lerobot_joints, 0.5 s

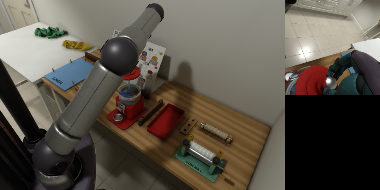R joints -23 44 48 59 5 99 -104, 334 411 339, 0 -1 -100, -98 20 0, 20, tips 15 29 124, 24 63 125, 6 65 125, -10 43 56, -22 42 51. Torso joints 686. Base. Camera 264 -356 823, 13 73 -67, 98 -18 0
{"j1.pos": -22.7, "j2.pos": 43.5, "j3.pos": 48.0, "j4.pos": 58.9, "j5.pos": 4.6, "j6.pos": 99.0, "j7.pos": -103.9, "grip.pos": 21, "thumb_x.pos": 14.9, "thumb_y.pos": 29.0, "thumb_z.pos": 124.0, "index_x.pos": 23.8, "index_y.pos": 63.4, "index_z.pos": 125.3, "middle_x.pos": 5.9, "middle_y.pos": 64.7, "middle_z.pos": 124.7, "ring_x.pos": -10.0, "ring_y.pos": 42.6, "ring_z.pos": 55.9, "little_x.pos": -21.7, "little_y.pos": 41.5, "little_z.pos": 51.0, "t1.pos": 685.6, "forward.pos": 0.0, "left.pos": 0.0, "turn_left.pos": 0.0}

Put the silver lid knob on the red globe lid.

{"j1.pos": -22.7, "j2.pos": 44.2, "j3.pos": 47.6, "j4.pos": 59.7, "j5.pos": 4.2, "j6.pos": 98.3, "j7.pos": -104.2, "grip.pos": 6, "thumb_x.pos": 16.7, "thumb_y.pos": 42.1, "thumb_z.pos": 120.2, "index_x.pos": 22.6, "index_y.pos": 56.5, "index_z.pos": 123.3, "middle_x.pos": 5.7, "middle_y.pos": 59.3, "middle_z.pos": 122.7, "ring_x.pos": -10.2, "ring_y.pos": 42.9, "ring_z.pos": 55.5, "little_x.pos": -21.2, "little_y.pos": 41.4, "little_z.pos": 51.2, "t1.pos": 685.6, "forward.pos": 0.0, "left.pos": 0.1, "turn_left.pos": 0.0}
